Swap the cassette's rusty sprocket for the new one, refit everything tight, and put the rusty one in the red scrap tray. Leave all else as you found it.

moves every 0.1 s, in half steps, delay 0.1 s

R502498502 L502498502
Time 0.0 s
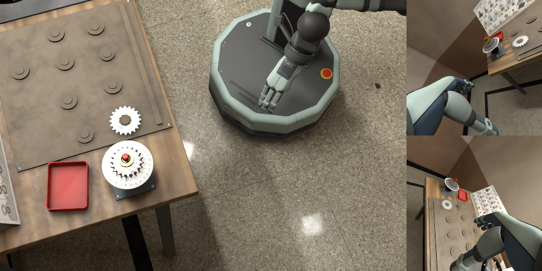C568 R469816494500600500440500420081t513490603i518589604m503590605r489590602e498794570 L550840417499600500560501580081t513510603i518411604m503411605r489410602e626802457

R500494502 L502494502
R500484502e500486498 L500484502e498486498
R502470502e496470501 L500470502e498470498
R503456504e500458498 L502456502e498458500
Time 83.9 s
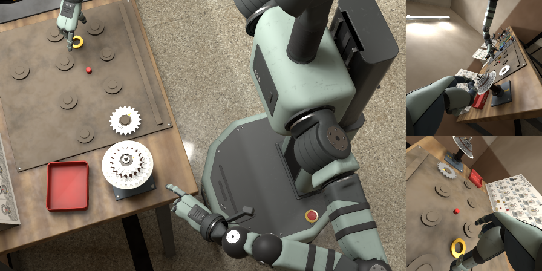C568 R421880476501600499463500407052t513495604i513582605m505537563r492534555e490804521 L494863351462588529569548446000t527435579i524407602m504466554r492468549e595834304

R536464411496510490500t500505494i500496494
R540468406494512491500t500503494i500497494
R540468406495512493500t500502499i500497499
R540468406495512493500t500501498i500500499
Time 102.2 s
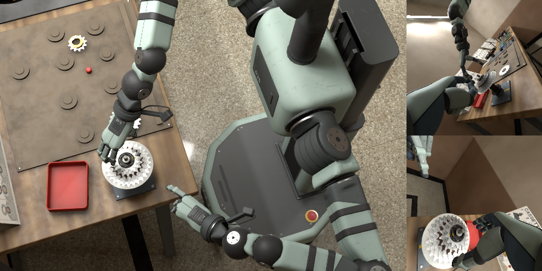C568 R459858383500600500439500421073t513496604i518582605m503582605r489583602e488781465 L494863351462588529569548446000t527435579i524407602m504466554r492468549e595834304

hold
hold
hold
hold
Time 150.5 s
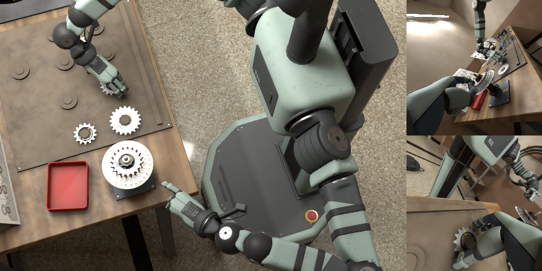C568 R445889448511599508574497433077t513494605i518581607m503586605r490586602e475800484 L490867355462588529569548446000t527435579i524408602m504466554r492468549e591831303

R511454466501548506500t500496499i500508498m500504500r500504500
R513456455501558506500t500496499
R514456451501564506500
R514456451499564506500
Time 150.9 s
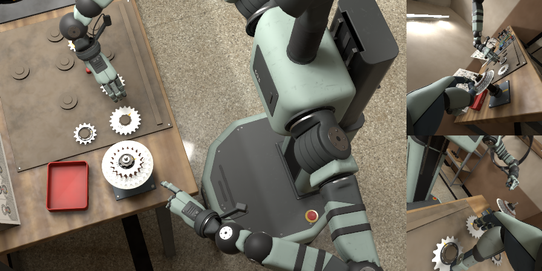C568 R448879440509599505543500410081t513490603i518588605m503590605r490590602e482791492 L490867355462588529569548446000t527435579i524408602m504466554r492468549e591831303

R514456449499564506500e531470531
R512458449501564506500
R512458449501564506500
R514460449501562506500
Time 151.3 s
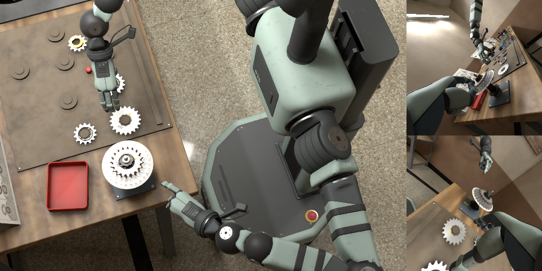C568 R450870428506600501495502400081t513489603i518588605m503590605r490590602e489783496 L490867355462588529569548446000t527435579i524408602m504466554r492468549e591831303

R514462447501564508500
R513466445501562508500
R516470437499552506500
R517474428499540504500
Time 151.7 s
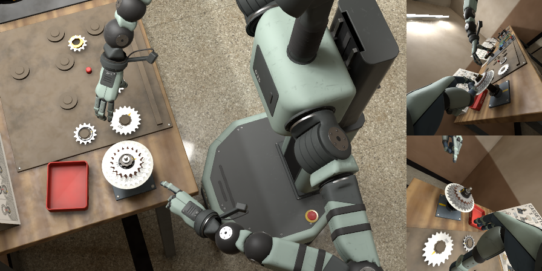C568 R453862416501600500451501413081t513489603i518588605m503590605r490590602e495775487 L490867355462588529569548446000t527435579i524408602m504466554r492468549e590831303

R519480418500522502500
R519486408500508500500
R521494405
R520498412
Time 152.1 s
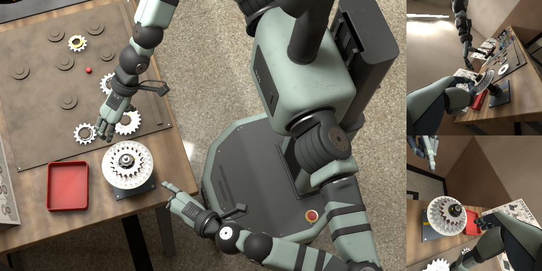C568 R456858399500600500439500421081t513489603i518588605m503590605r490590602e497772473 L490867354462588529569548446000t527435579i524408602m504466554r492468549e590831303

R517500430
R514500449
R508498474
hold
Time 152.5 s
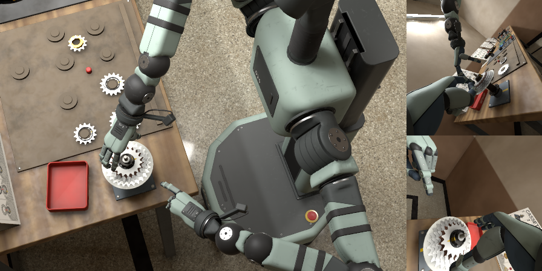C568 R459858382500600500439501421081t513489603i518588605m503590605r490590602e498774459 L490867354462588529569548446000t527435579i524408602m504466554r492468549e590831303

hold
hold
hold
R504510501501500504500 L482502515
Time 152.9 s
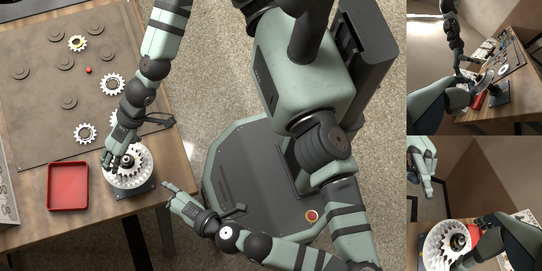C568 R459858382500600500439500421081t513489603i518588605m503590605r490590602e498774458 L490867355462588529569548446000t527435579i524408602m504466554r492468549e590831303

R506522499501500506500e493510485 L462506530
R506528499503500506500e493512483 L452510540
R506524499503500506500 L450512545
R504512501501500504500 L459514537
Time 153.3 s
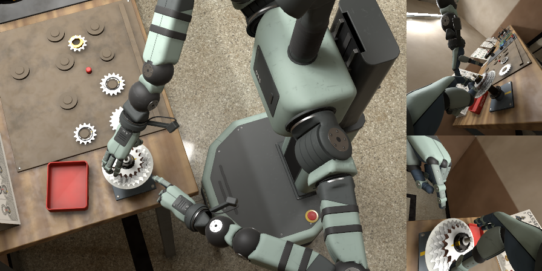C568 R460863381497600502439499421081t513489603i518588605m503590605r490590602e498776455 L482869361462588529570548446000t527435579i524408602m504466554r492468549e576824301

L472516527
L479518522
L483520519
R502498502 L490512512
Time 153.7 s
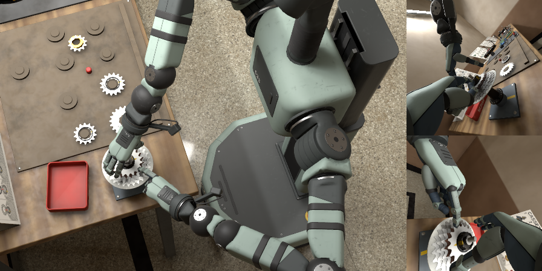C568 R461864381495600502439499421081t513489603i518588605m503590605r490590602e498776455 L475873366462588529569548446000t527435579i524408602m504466554r492468549e566822302

L497504505
hold
hold
hold
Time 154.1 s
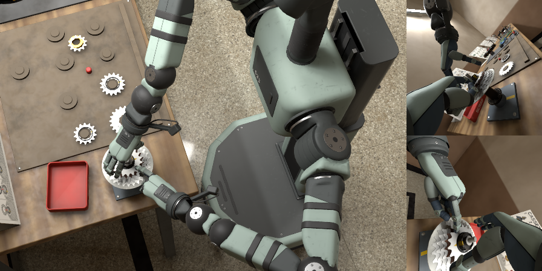C568 R461864381495600502439499421081t513489603i518588605m503590605r490590602e498776455 L474874367462588529569548446000t527435579i524408602m504466554r492468549e565822302

L502502502
L500506502
L500508502
L502510502
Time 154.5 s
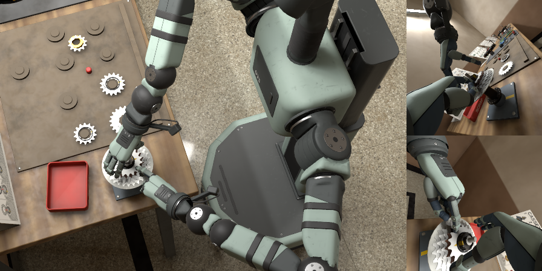C568 R461864381495600502439499421081t513489603i518588605m503590605r490590602e498776455 L474875367462588529569548446000t527435579i524408602m504466554r492468549e564822302

L503510504
L503510504
L500512502
L500498502i500503501
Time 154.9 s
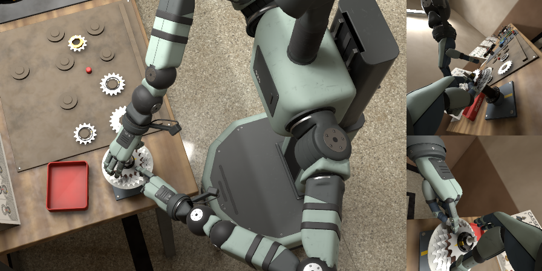C568 R461864381495600502439499421081t513489603i518588605m503590605r490590602e498776455 L474877367461587530569549447000t527435579i524404601m504466554r492468549e564823302

Li500505502
Li500505502
Li500505502
hold
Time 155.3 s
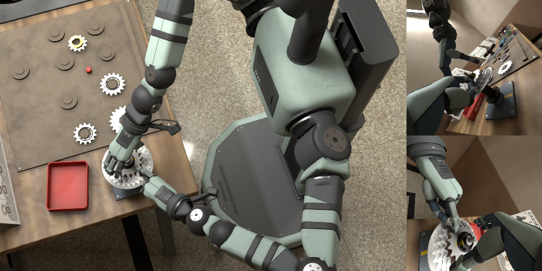C568 R460864381495600502439499421081t513489603i518588605m503590605r490590602e498776455 L474876367462587530569549447000t527435579i524406601m504466554r492468549e564823302

Li500505502
R500504502
R500516502
R502526502 Li500505501
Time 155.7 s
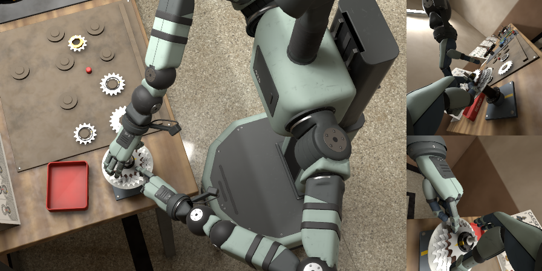C568 R460865381495600502439499421081t513489603i518588605m503590605r490590602e497777454 L474876367462587530569549447000t527435579i524407602m504466554r492468549e564823302

R503524504
R501516504 Li500505501
Li499506502
hold
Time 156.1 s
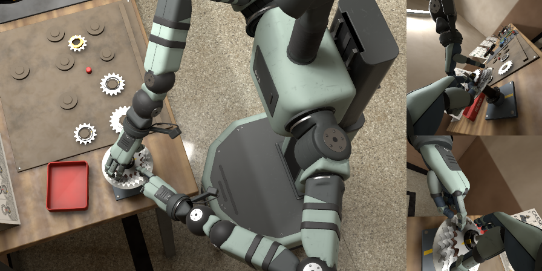C568 R461869381495600502439499421081t513489603i518588605m503590605r490590602e496778453 L474876367462587530569549447000t527435579i525407601m504466554r492468549e564823302

Li499506502
hold
Rt500502501i500497501m500497500r500497500 Li500506502
Rt500505502i500495501m500495500r500495500 Li500507502
Rm500495500
Rt500505501i500498500m500495500r500495500 Li499507503
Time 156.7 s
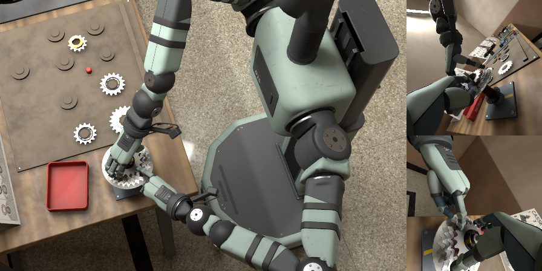C568 R460869381495600502439499421079t513492604i517582606m503586605r490586602e496778453 L474876367462587530569549447000t527435579i525408602m504466554r492468549e564822302

Rt500505500i500505499m500495500r500495500 Li499506503
Rt500505500m500495500r500495500
R503500504t500504500m500495500r500495500
Rt500505500m500499500r500495500 Li499505502
Rt500504501i500501500r500499500
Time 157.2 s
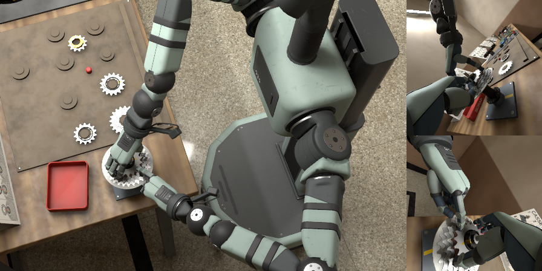C568 R461869381495600502439499421074t513498604i517585605m503583605r490580602e496778453 L474876367461587530569549447000t527435579i524408603m504466554r492468549e564823302

Rt500506501i500498500m500498500 Li499506501
Rm500497500r500499500
Rm500496500r500499500 Li499505501
Rt499505500 Li500504501
L502502502
Ri500499501r500498500
Rt500506501m500495501
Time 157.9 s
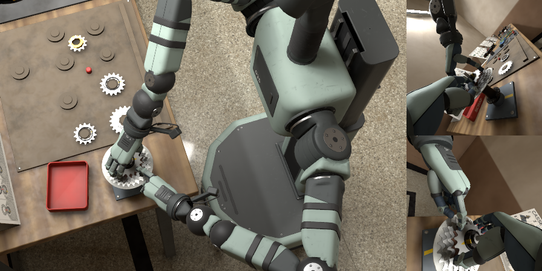C568 R461869381495600502439499421072t513499604i517584606m503583605r489580602e496778453 L474876367462587530569549447000t527435579i524408602m504466554r492468549e564822302

hold
hold
L500498502
L500494502
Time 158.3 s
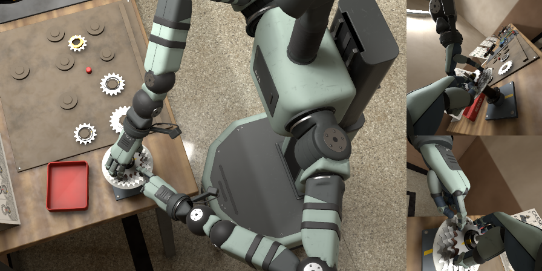C568 R461869381495600502439499421071t513499605i517583606m503583606r489580602e496778453 L474876367462587530569549447000t527435579i524408602m504466554r492468549e564822302

L502492502i499504502
L502490502
L504490501
L512488496i500499500
